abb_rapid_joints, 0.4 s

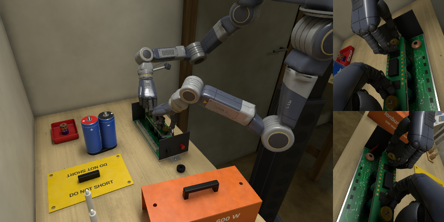R joints 42 46 -69 73 77 -81 -72, 481 -134 94, 0 -1 -100, -3 100 -1, 26, tips 14 26 125, 24 66 125, 7 67 125, -10 42 59, -22 40 53. L joints -3 11 -20 98 19 -74 -24, 438 5 94, -1 0 -100, -67 74 0, 25, tips 15 -26 125, 24 -66 125, 6 -67 125, -10 -41 61, -22 -41 55. Torso joints 687. Base. Camera 566 731 611, -15 -84 -51, -99 16 3
T_ROB_R: MoveAbsJ [42.3,46.1,-69.3,73.5,76.9,-80.6,-72.4], vmax, fine, tool0;
T_ROB_R: g_MoveTo 25.6;
T_ROB_R: Set_thumb [14.1,25.9,124.5];
T_ROB_R: Set_index [23.6,66.2,125.2];
T_ROB_R: Set_middle [6.9,66.8,124.9];
T_ROB_R: Set_ring [-9.9,41.9,59.2];
T_ROB_R: Set_little [-21.8,39.7,53.3];
T_ROB_L: MoveAbsJ [-3.2,10.8,-19.7,98.1,18.8,-74.5,-23.5], vmax, fine, tool0;
T_ROB_L: g_MoveTo 25.5;
T_ROB_L: Set_thumb [15.4,-26.2,124.5];
T_ROB_L: Set_index [23.5,-66.5,125.1];
T_ROB_L: Set_middle [5.9,-66.8,124.8];
T_ROB_L: Set_ring [-10.3,-40.7,61.3];
T_ROB_L: Set_little [-21.6,-40.6,55.1];
Set_torso [687.2];
Set_base [0.0,0.0,0.0];

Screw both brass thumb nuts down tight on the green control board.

T_ROB_R: MoveAbsJ [24.2,58.5,-70.7,51.0,87.4,-98.8,-113.2], vmax, fine, tool0;
T_ROB_R: g_MoveTo 26.0;
T_ROB_R: Set_thumb [13.9,26.2,124.6];
T_ROB_R: Set_index [23.6,66.7,125.2];
T_ROB_R: Set_middle [6.4,67.2,124.9];
T_ROB_R: Set_ring [-9.8,40.3,62.1];
T_ROB_R: Set_little [-21.8,39.5,56.6];
T_ROB_L: MoveAbsJ [-16.0,10.0,-23.7,99.4,-17.8,-79.0,36.6], vmax, fine, tool0;
T_ROB_L: g_MoveTo 26.2;
T_ROB_L: Set_thumb [15.6,-26.5,124.5];
T_ROB_L: Set_index [23.5,-66.5,125.4];
T_ROB_L: Set_middle [5.9,-67.4,124.8];
T_ROB_L: Set_ring [-10.3,-40.6,64.4];
T_ROB_L: Set_little [-21.4,-40.2,57.8];
Set_base [0.1,0.1,0.0];
